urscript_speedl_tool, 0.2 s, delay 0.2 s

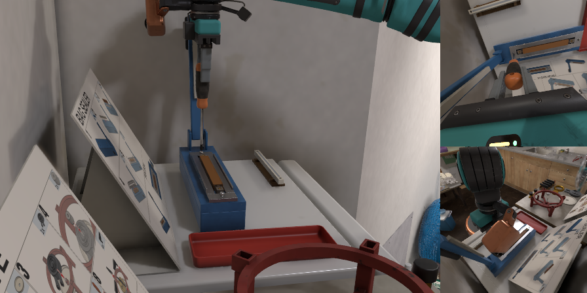R -32 174 1055, -1 100 3, 21 3 -98, 31. Camera 429, 1 31 95, 100 -2 0

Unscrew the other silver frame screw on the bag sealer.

speedl(in_tool([0.002, 0.002, 0.026, -0.03, -0.01, 0.68]), a=5)
rq_move(205)
